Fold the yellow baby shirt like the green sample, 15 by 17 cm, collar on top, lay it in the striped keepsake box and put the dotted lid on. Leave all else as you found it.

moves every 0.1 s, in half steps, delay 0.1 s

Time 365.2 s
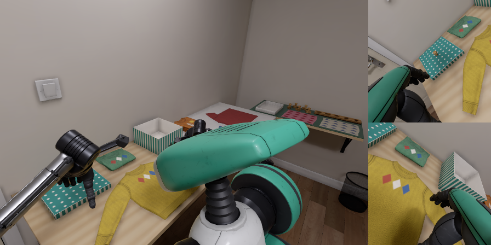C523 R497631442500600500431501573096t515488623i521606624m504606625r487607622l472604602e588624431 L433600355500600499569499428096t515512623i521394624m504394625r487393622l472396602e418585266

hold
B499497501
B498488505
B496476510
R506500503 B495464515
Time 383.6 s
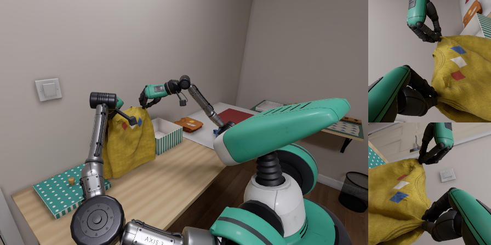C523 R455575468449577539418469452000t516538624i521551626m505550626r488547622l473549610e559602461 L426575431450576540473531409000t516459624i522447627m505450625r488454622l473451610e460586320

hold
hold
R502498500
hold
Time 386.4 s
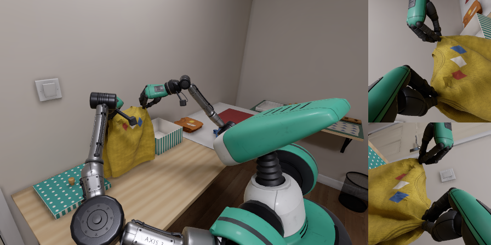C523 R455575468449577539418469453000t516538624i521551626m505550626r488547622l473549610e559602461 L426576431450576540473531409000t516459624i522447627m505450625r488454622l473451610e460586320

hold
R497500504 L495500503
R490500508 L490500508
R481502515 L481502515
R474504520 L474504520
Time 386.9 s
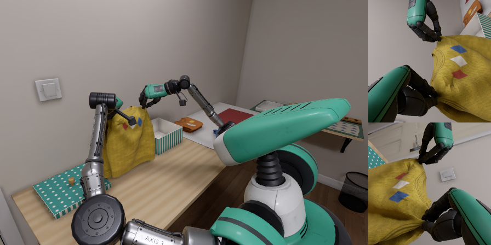C523 R454576469449577539417469453000t516538624i521551626m505550626r488547622l473549610e558602460 L425576432450577540473531409000t516459624i522447627m505450625r488454622l473451610e460586321

R470504523 L470506523
R467506525 L467506525500498502500
R467506525502500500500 L469506525
R470506523 L472508523
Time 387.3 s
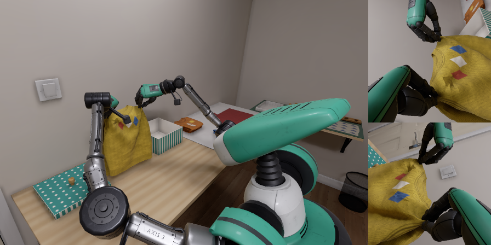C523 R448577474449577539417470452000t516538624i521551626m505550626r488547622l473549610e555599458 L419577437450577540474531408000t516459624i522447627m505450625r488454622l473451610e461586327

R477508516 L479508517500500500500
R486510510 L484508511
R497510504 L493510503e500498498
R504514499 L504514499
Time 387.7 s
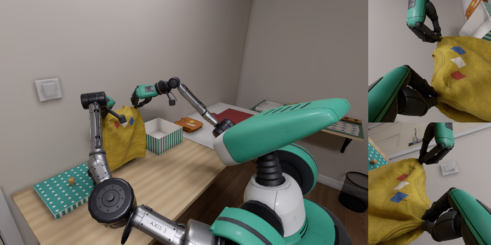C523 R443579477449577540417470452000t516538624i521551626m505550626r488547622l473549610e552597455 L414579441450577540474530408000t516459624i522447627m505450625r488454622l473451610e463586333

R509518495 L510516492
R512520492 L512520490
R517524487 L516524489
R519528485 L519528487
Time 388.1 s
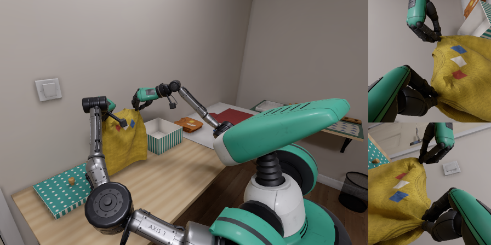C523 R445583477449576540418470452000t516538624i521551626m505550626r488547622l473549610e553601457 L416583440449576540474530408000t516459624i522447627m505450625r488454622l473451610e461587330

R521530483 L521530483
R521530483 L522530481
R524530482 L524530482
R523530484 L524530482
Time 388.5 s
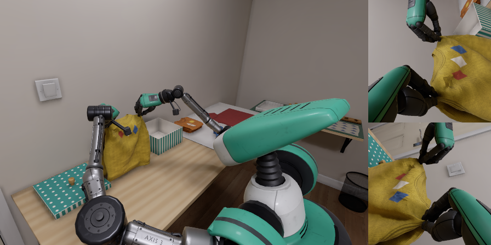C523 R449589473449576540418470452000t516538624i521551626m505550626r488547622l473549610e558609460 L420589437449576540474530408000t516459624i522447627m505450625r488454622l473451610e459591323

R525532482 L525532482
R528532481 L526532480
R530534477e534528516 L530534477
R533536473 L535538474e499508457
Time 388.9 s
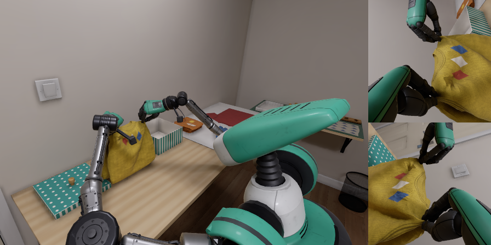C523 R454596470449576540418470452000t516538624i521551626m505550626r488547622l473549610e563616462 L425595433449576540474530408000t516459624i522447627m505450625r488454622l473451610e458595316

R535538472 L537538472e500510455
R540538470 L538534470e501512458
R542542471 L540542468e503514458
R540536470 L540538468e505512458
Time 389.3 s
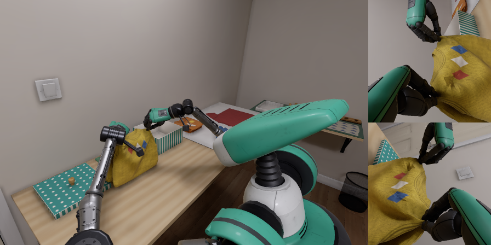C523 R461604464449576540418470452000t516538624i521551626m505550626r488547622l473549610e571623465 L432604427449576540474530408000t516459624i522447627m505450625r488454622l473451610e458597306

R542538467 L542540469
R540542467 L542540469
R538538470500500498500 L540536470
R537536472 L537536472
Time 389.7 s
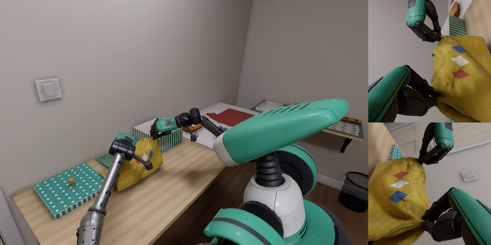C523 R469612457449576540418469452000t516538624i521551626m505550626r488547622l473549610e580629466 L441612421449576540474531408000t516459624i522447627m505450625r488454622l473451610e459600298

R537536472 L537536472
R538536470 L537536472498500500500
R540538470498500498500 L540538470
R542540471 L540540468498500498500
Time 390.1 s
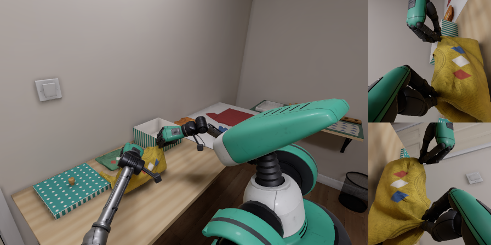C523 R477620451449576540417470452000t516538624i521551626m505550626r488547622l473549610e589633466 L448620415449576540474530408000t516459624i522447627m505450625r488454622l473451610e461603291

R542542469498500498500 L542542467
R542540467498500498500 L542542469496500497500
R542540467499500496500 L542540469496500497500
R540540468497500495500 L540540468497500495500
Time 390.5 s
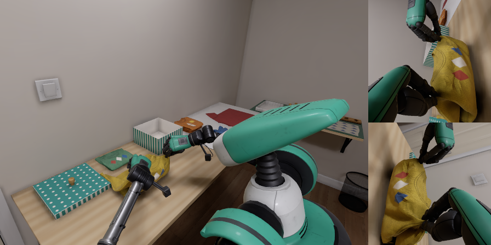C523 R485627445450577539417470453000t516538624i521551626m505550626r488547622l473549610e598637465 L456627408450577539474530408000t516459624i522447627m505450625r488454622l473451610e463606284

R538538470 L540538470
R537536472498500498500 L539536472496500497500
R535532474499500496500 L535532474496500497500e512498478
R530528477497500495500 L530528477
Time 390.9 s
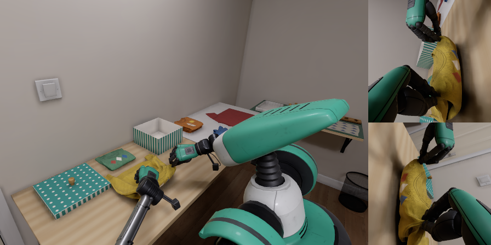C523 R493635439451579538417471453000t516538624i521551626m505550626r488547622l473549610e607638464 L464635402451579538475529408000t516459624i522447627m505450625r488454622l473451610e466608278

R526524480 L526524480498500498500
R521522483498500498500 L521522483499500496500
R516514489 L514514490
R509508494 L507508495498500498500
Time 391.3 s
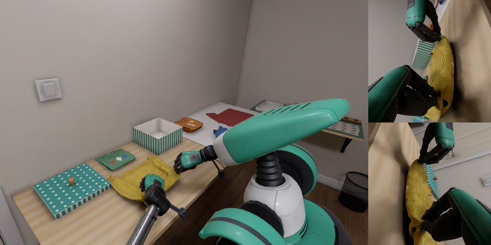C523 R499642434453580537416472454000t516538624i521551626m505550626r488547622l473549610e613639462 L471642397453580536476528407000t516459624i522447627m505450625r488454622l473451610e468608274

R505504497 L503504496
hold
hold
hold
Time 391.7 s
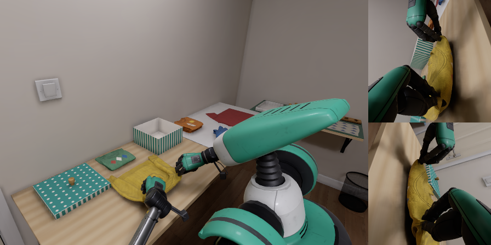C523 R501643433454581536416472454000t516538624i521551626m505550626r488547622l473549610e614639462 L472643396454581536476527407000t516459624i522447627m505450625r488454622l473451610e468608274

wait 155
R500502500 L500502500
Re507490495 Le502492500
R500502502e514480490 L500502500e504482501
Re519470485 Le506472499
Re521468483 Le508472501
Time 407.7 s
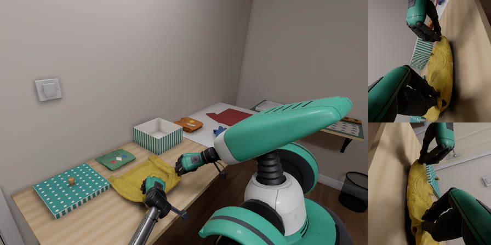C523 R500643433453581537416472454000t516538624i521551626m505550626r488547622l473549610e615637461 L471643396454581536476527407000t516459624i522446627m505450625r488454622l473451610e469607274

Re519464483 L502502500e508470501
R500502500e517466483 L500502500e508470501
R500500500e515470484 L500500500e508474501
R500498498e510478490 L502498500e506480501
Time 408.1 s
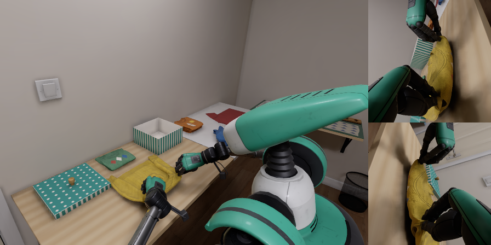C523 R500643433454581537416472454000t516538624i521551626m505550626r488547622l473549610e619630458 L472643396454581536476527407000t516459624i522446627m505450625r488454622l473451610e470600274

Re507488495
hold
hold
hold
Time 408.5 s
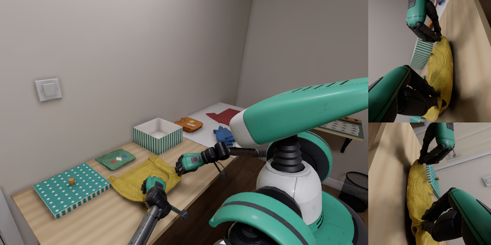C523 R501643433454581536416472454000t516538624i521551626m505550626r488547622l473549610e620627456 L472643396454581536476527407000t516459624i522446627m505450625r488454622l473451610e471598274

hold
hold
R505502497506500509500 L505502495506500509500
R509506495513500517500 L508506491513500519500
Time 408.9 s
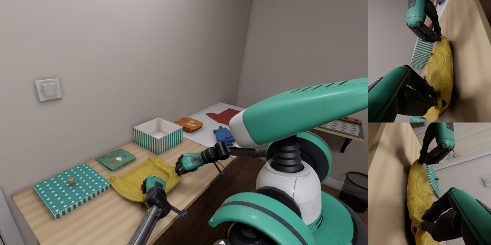C523 R500643433454581536416472454000t516538624i521551626m505550626r488547622l473549610e620627456 L472643396454581536476527407000t516459624i522446627m505450625r488454622l473451610e471598274

R512508492517500521500 L512508490516500523500
R510506492518500524500 L512508492518500524500
R510508492518500524500 L512510492518500524500
R510510492518500524500 L510510492520500526500
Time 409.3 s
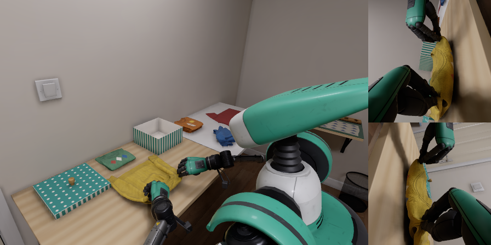C523 R502644431442567546421465450000t516538624i521551626m505550626r488547622l473549610e627629452 L474645395442568545471534411000t516459624i522446627m505450625r488454622l473451610e474602271

R510512492520500526500 L510510492519500528500
R512512490520500526500 L512510492519500528500
R510510492518500524500 L509510494520500526500
R509510494518500524500 L509510494518500524500
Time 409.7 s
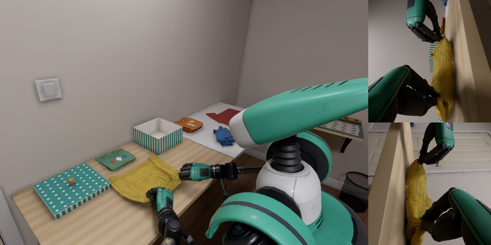C523 R504646430431549553427459445000t516539624i521551626m505550626r488547622l473549610e634635443 L475646393431549553464541416000t516459624i522446627m505450625r488454622l473451610e477607269

R507510495517500521500 L507508495515500521500
R507508495513500517500 L507506495513500519500
R505504497510500512500 L505504497510500514500
R502502498507500507500
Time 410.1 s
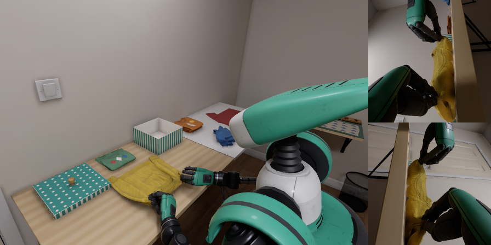C523 R505647429426535557433456441000t516539624i521551626m505550626r488547622l473549610e640643429 L476647392426535558459544420000t516459624i522446627m505450625r488454622l473451610e478611268

L502500498503500505500
L500500498502500502500
L500500500
hold
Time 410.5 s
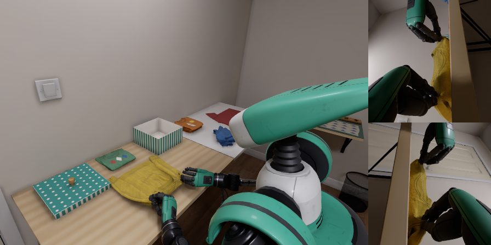C523 R505647429425531558434456439000t516539624i521551626m505550626r488547622l473549610e641645424 L477647392425530559457545422000t517459624i522446627m505450625r488454622l473451610e479613268

hold
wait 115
R502500498t505538479i497476488m500488493r500501500l499501500 L500500498t504460477i496526487m500511494r500498500l499499500
R504500499t502520491i499492496m499500497r499508500l498508501 L503500496t501480490i498511495m499499498r499489501l498492501
R506500499t500494499i500511499m500511498r499519501l498521501 L503500494t499508499i499491499m499485500r499479500l498479501
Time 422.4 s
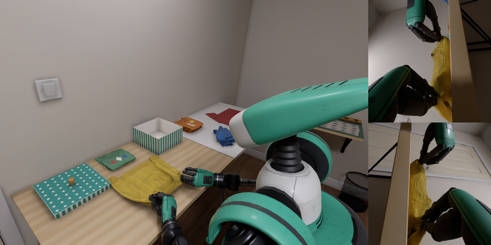C523 R505647429425531558434456439000t515539624i521552626m504549626r488547622l473549610e641645424 L477647392425530559457545422000t516458624i522446627m505450625r488453622l473451610e479612268

R508502499500500502500t500482501i499518500m501520501r499524501l499520500 L503498492t499520501i499484499m500479501r499478500l499480500
R510502500t500478501i499519499m501517500r501516500l501516499 L501498492498502498500t499523501i498482499m501481500r501486499l501484499
R510500502t499485501m501514501r501508499l502506499 L499498492i499487499r501493499l502494499
R509498508t500495500i500504499m501506500l501504499 L494498491t500505500i500496500m500497500r501497500l501496499
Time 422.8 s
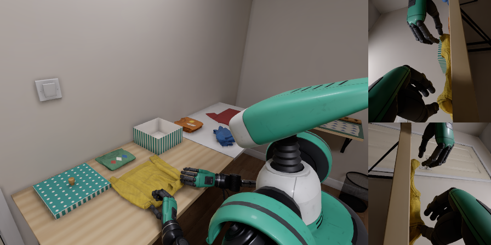C523 R506648429425531558434455439018t515531624i521564626m504563625r486568623l471569610e643645422 L477647391425530559457545422019t515469624i521436626m504434626r487432622l471431610e479611267

R510496514498500498500 L486498487
R514494525t500501500 L479496482498498498500
R518494534498500498500 L474494477497500495500i500501500
R520494538497500495500 L468490472497500495500
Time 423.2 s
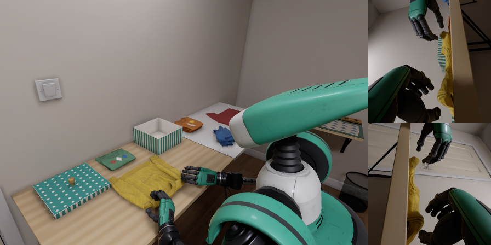C523 R509647432425532558434455440036t515521624i521572625m505572625r487572622l472574609e645642424 L475647388426532559457544421035t515478625i521428626m504428626r488428622l472426609e480608265

R517490540497502495500 L466490472497500495500
R514490537497502495500 L468490474497500495500
R510490534495500495500 L469490478495500495500
R505488531493500493500 L471490483495498493500
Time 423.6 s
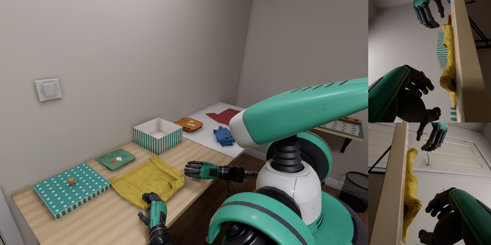C523 R513646440426535558432456441035t515522624i521572625m505572625r487572622l472574609e649635429 L468645383427536558458544420035t515478625i521428626m504428626r488428622l472426609e482601259

R499486530490502490500 L473488489494498487500
R495484530484506489500 L471484493495496483500
R492482531480506488500 L468482496494494479500
R491480531476506486500 L467480500492492474500
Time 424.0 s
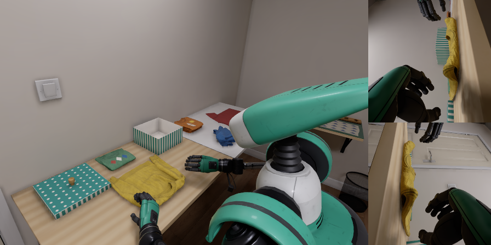C523 R513644446430545555429456445035t515522624i521572625m505572625r487572622l472574609e648626440 L462643380430545555463544418035t515478625i521428626m504428626r488428622l472426609e484595257

R489478530474508485500 L467480502491492470500
R489478530473510483500 L467478504491492468500
R487480528473510483500 L468478507493492468500
R487480528475508483500 L472478507493492468500
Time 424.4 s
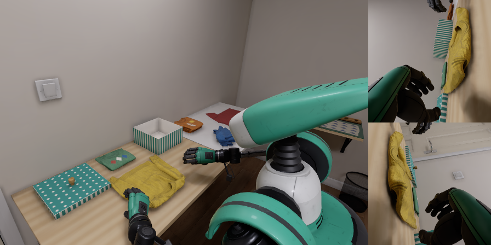C523 R511640452438561549422454458035t515522624i521572625m505572625r487572622l472574609e643613452 L455640380437561548477544413035t515478625i521428626m504428626r488428622l472426609e484593256

R488480524476508484500 L476482508491490470500
R490480521476510484500 L478480508491490472500
R489482516476512484500 L481482507491490472500
R487482516475512481500 L481484507489488472500
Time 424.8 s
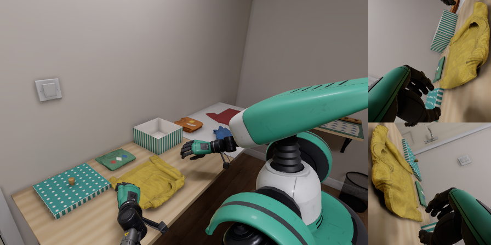C523 R509637457448574542415457469035t515522624i521572625m505572625r487572622l472574609e638606458 L451637382447574541490543410035t515478625i521428626m504428626r488428622l472426609e482593258

R487482516475512481500 L483484507487486471500
R487482514475514479500 L483484507487486469500
R489484514475514479500 L483484507487486469500
R489484514477514480500 L484484507487486471500e477500528
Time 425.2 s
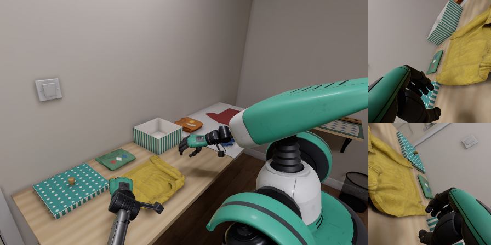C523 R507634460464588530407466486035t515522624i521572625m505572625r487572622l472574609e631610461 L447634383462588529508534406035t515478625i521428626m504428626r488428622l472426609e478594263

R490484512479512482500 L486484508488488476500e476494530
R490486510480512484500 L489486506490488478500e481498525
R492490509484510487500 L491490505491490480500e483502525
R495490507490508490500 L493492503492492486500
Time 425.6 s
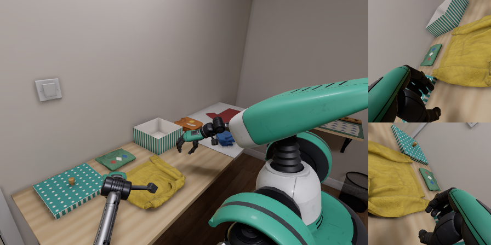C523 R506632462476595519403476498035t515522624i521572625m505572625r487572622l472574609e621613463 L444631384476595519521524405035t515478625i521428626m504428626r488428622l472426609e474594269

R497496504493504493500 L496496501495496493500
L498496502499498496500
hold
hold
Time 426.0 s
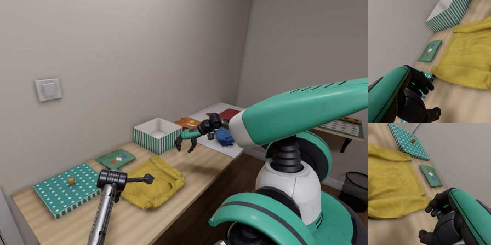C523 R505630463484598512402483504035t515522624i521572625m505572625r487572622l472574609e616614463 L443630384484598513527517405035t515478625i521428626m504428626r488428622l472426609e472594272

hold
R496500497500502500500t500493500i500506500m499507500r500507500l500507500
R494500491498504498500
R487500481495506495500
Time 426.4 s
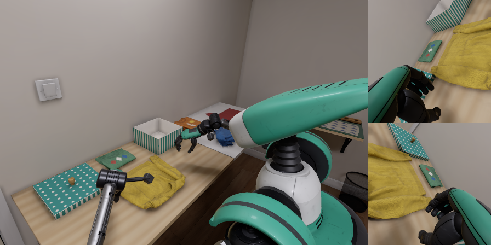C523 R505631463484598513402483504037t515521624i521573625m504573625r487573622l472576609e616614463 L443630385484598513527517405035t515478625i521428626m504428626r488428622l472426609e472594272

R480500474493508493500t500498500
R475502469492510488500
R470502462490512488500
R467504458490514486500
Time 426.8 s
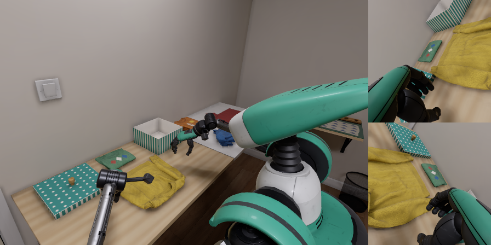C523 R500631457491599508401490512048t515515624i521578625m504578625r487579622l472581609e608616464 L443630385484598513528517405035t515478625i521428626m504428626r488428622l472426609e472594272

R464504453488516486500
R464504451488516486500
R464506451488516486500
R464506451489514484500
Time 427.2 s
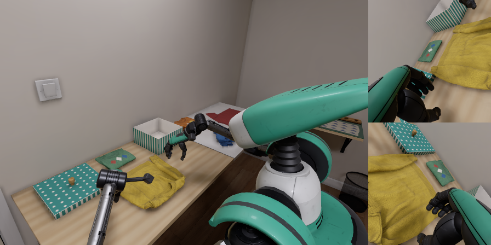C523 R493632447502600500403502523048t515515624i521578625m504579625r487579622l472581609e593618462 L443630385484598513528517405035t515478625i521428626m504428626r488428622l472426609e472594272

R466506451489514484500
R468508454490514486500
R471510456492514488500e449494481
R475514457492512488500
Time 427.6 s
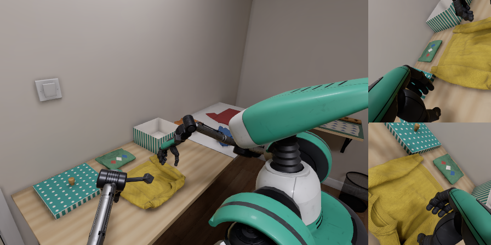C523 R486634437512599492406514532048t515515624i521578625m504579625r487579622l472581609e578619458 L443630385484598513527517405035t515478625i521428626m504428626r488428622l472426609e472594272

R477516457492512488500
R475524455492512486500
R476530453492512486500
R480534454494510487500
